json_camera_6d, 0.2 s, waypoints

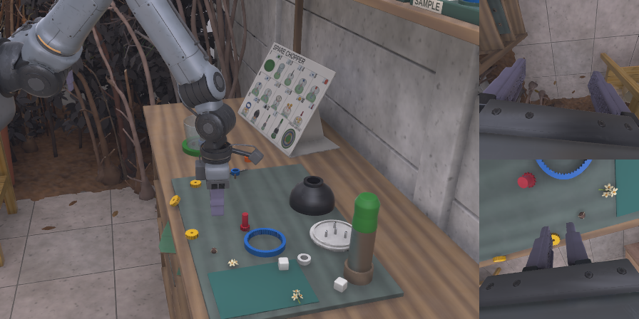R -51 107 1150, -1 89 45, 11 45 -89, 23. L -656 -260 1808, 0 89 45, -100 -1 2, 94. Base. Camera 716, 0 -89 -45
{"right": {"position": [-0.051, 0.107, 1.150], "rotation": [0.994, -0.043, 0.100, 0.109, 0.447, -0.888], "gripper": 0.023}, "left": {"position": [-0.656, -0.260, 1.808], "rotation": [-0.027, 0.446, -0.894, -1.000, -0.012, 0.024], "gripper": 0.094}, "base": [0.000, 0.000, 0.000]}

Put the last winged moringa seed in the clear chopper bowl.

{"right": {"position": [-0.057, 0.146, 1.118], "rotation": [0.993, -0.048, 0.109, 0.119, 0.447, -0.886], "gripper": 0.023}, "left": {"position": [-0.656, -0.260, 1.808], "rotation": [-0.027, 0.447, -0.894, -1.000, -0.013, 0.024], "gripper": 0.094}, "base": [0.000, 0.000, 0.000]}
